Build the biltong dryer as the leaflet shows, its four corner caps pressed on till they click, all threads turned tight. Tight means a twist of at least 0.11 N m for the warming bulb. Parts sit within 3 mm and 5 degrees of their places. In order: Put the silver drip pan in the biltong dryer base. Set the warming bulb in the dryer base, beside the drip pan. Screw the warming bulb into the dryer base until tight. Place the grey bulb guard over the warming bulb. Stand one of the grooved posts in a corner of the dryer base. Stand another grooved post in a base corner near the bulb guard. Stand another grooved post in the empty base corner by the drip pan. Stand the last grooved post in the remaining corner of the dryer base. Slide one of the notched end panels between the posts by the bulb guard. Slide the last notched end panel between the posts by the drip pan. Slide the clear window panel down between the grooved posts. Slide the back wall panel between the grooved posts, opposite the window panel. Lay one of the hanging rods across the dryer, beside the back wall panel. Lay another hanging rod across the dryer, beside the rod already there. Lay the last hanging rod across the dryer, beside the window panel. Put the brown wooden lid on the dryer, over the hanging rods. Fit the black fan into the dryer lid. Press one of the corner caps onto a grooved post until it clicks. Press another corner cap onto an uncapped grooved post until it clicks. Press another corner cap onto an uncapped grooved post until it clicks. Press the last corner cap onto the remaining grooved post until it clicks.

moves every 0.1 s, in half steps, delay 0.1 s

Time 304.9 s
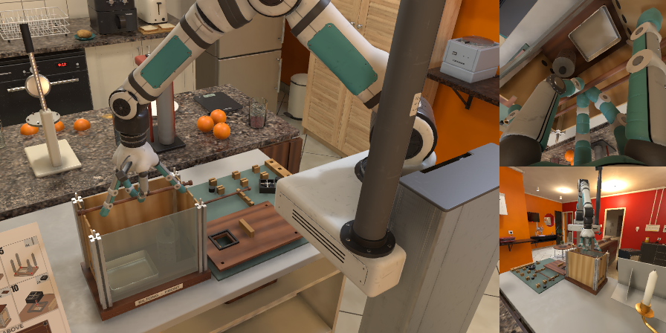C532 R437665481500600500449500586005t500490646i595469643m506509647r494509647l400468640e512535462

R503498500
R503502500499500504500
R503506500496500507500
R504508501494500508500
R504510501494500508500
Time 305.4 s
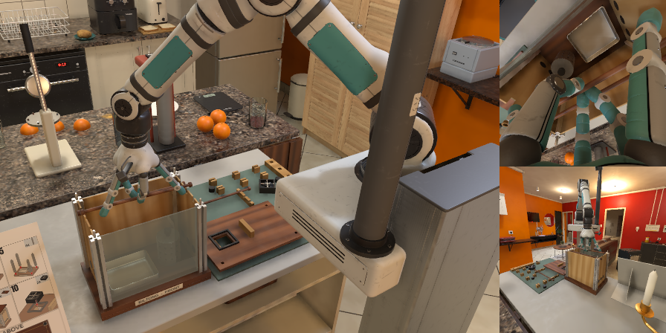C532 R437666481498600499449500586005t500490646i595469643m506509647r494509647l400468640e512535463

R503510500496500507500
R501508499
R500508497
R499508496501500499500
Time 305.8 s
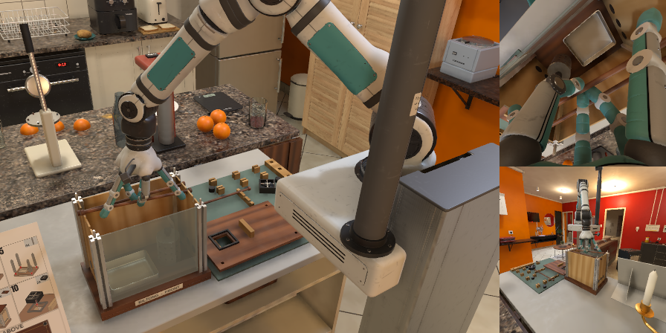C532 R437668481493600496449500586005t500490646i595469643m506509647r494509647l400468640e512535464

R500508497503500497500
R503508497503500497500
R504508499504500496500
R503508500503500494500
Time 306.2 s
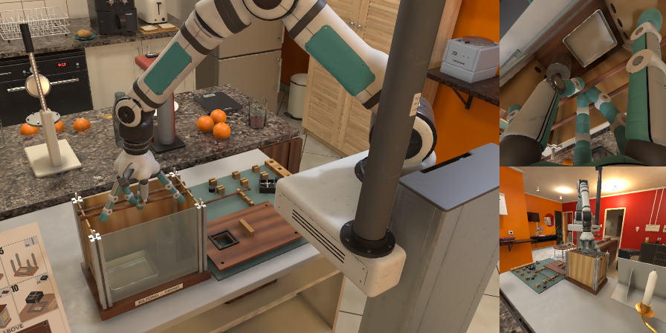C532 R436671481495600497449500586005t500490646i595469643m506509647r494509647l400468640e511537464

R503508500503498494500m491491493r507489493
hold
R504500499501500499500
hold
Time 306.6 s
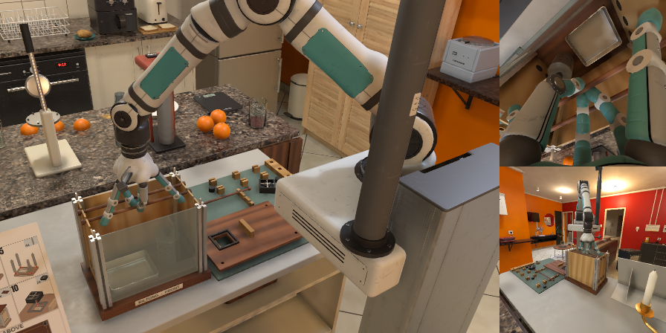C532 R436672481499600499448500585005t500490646i595469643m506509647r494509647l400468640e509539463

hold
Rt500509495i503499498m494493495r505492495
Rt500503499i501500499m498498499r502498499
Rt500499500i501500500m500501500r500501500
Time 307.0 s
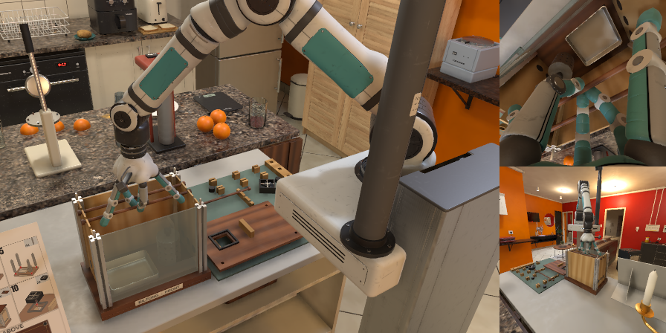C532 R436672481499600499448500586005t500490646i595469643m506509647r494509647l400468640e509539463

Rm500501500
Rt500499499m500501499r500501499
Rm500501499r499501499
Rt500496500i504499498m502503500r498503500l498499498
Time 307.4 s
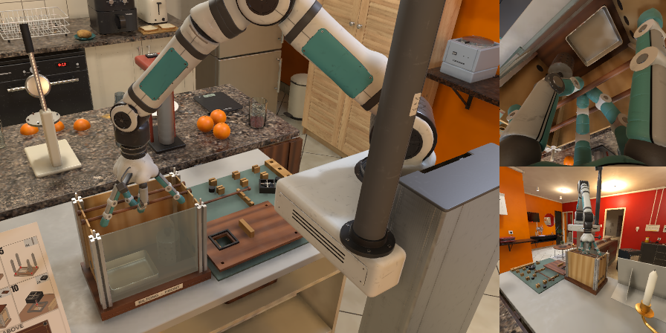C532 R436673481499600499448500586009t500488646i595470643m507510647r493510647l400468640e509539463

Ri503499498m502503500r498504500
Ri503499498r498503500l497499498
Ri506498495l492497494
Ri511496491l493498495
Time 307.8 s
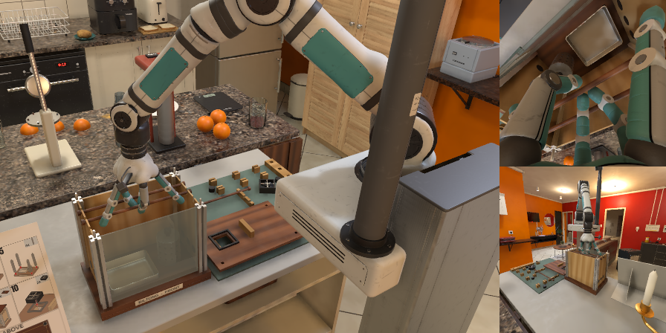C532 R436673481499600499448500586016t500485646i597469642m509513647r491513647l400468640e509539463

Ri509496493r500499500l491497492
Ri508497493l493498493
Ri511496490l493498494
Ri509497492l493498494
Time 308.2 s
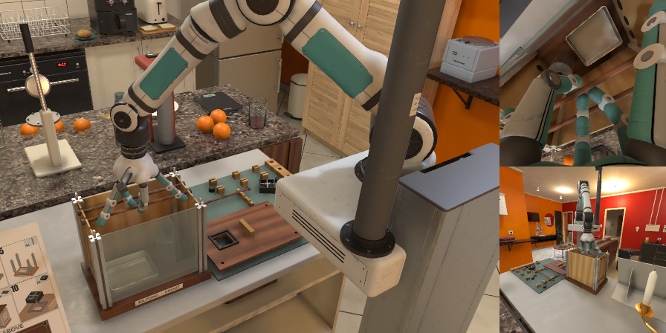C532 R436673481499600499448500586016t500485646i604466637m509513647r490513647l393466635e509539463

Ri509497492l494498494
R503492500l497499497
R503472500
R504452501t500498501i501500499m501501500r499502500l497499497
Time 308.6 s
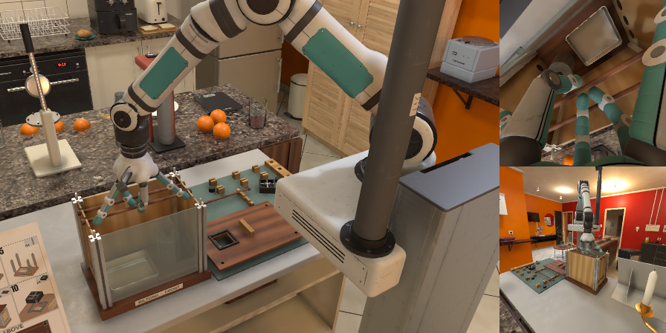C532 R436672481499600499448500586016t500485646i612463630m509513647r490513647l389464631e509539463

R504442510t500496501m502502500l497499497
R504442524
R503450548t500498500i502499498l498499498
R503462571r499501500
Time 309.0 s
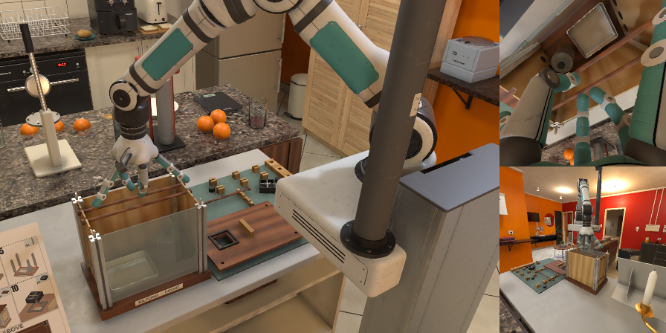C532 R436660485499600499448500585021t500481647i611464631m511515647r490514647l388464630e514534463

R506474588i502499498l499499499
R511484596
R518498600
R522512599
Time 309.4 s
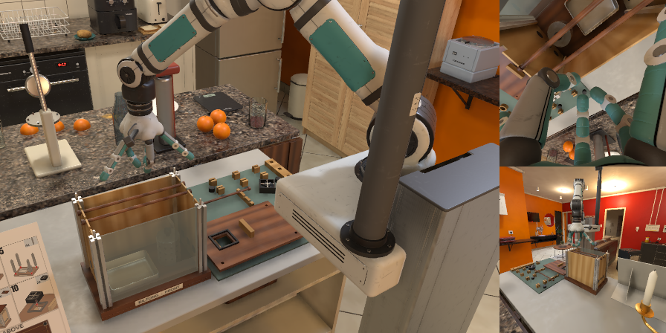C532 R437655504499600499448500586022t500481647i613463629m511515647r489515647l387463629e516534470

R525524596
R528534593501498499500
R531542591
R534548585
